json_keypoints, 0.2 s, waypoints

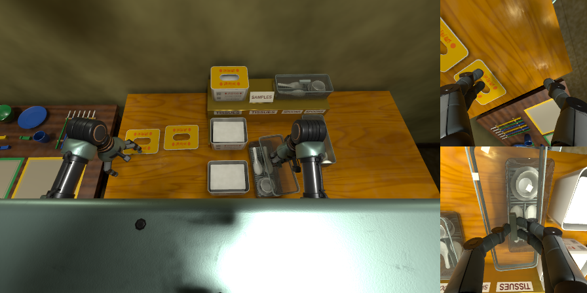R 369 -230 137, -1 5 -100, -14 99 5, 7, tips 0 -12 145, 12 11 147, -12 12 146. L 366 364 146, 0 0 -100, -84 54 0, 102, tips 0 60 145, 12 -59 147, -12 -58 147. Base. Head 0 65. Camera 113 5 834, 42 0 -91, 0 -100 0
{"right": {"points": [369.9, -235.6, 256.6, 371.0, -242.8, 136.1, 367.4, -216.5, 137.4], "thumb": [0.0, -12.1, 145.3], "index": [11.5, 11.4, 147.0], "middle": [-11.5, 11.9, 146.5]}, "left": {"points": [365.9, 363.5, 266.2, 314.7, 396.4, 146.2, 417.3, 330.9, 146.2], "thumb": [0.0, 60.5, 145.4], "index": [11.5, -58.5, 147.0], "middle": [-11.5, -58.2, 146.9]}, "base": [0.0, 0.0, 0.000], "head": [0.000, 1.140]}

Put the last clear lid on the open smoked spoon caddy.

{"right": {"points": [369.5, -237.1, 256.6, 370.2, -240.8, 136.3, 367.5, -221.0, 137.3], "thumb": [0.0, 2.7, 138.3], "index": [11.5, -1.7, 141.6], "middle": [-11.5, 0.8, 142.2]}, "left": {"points": [365.3, 362.0, 266.7, 314.0, 395.2, 146.7, 416.9, 329.4, 146.7], "thumb": [0.0, 60.2, 145.4], "index": [11.5, -58.9, 147.0], "middle": [-11.5, -57.8, 146.8]}, "base": [9.2, 33.1, -0.038]}
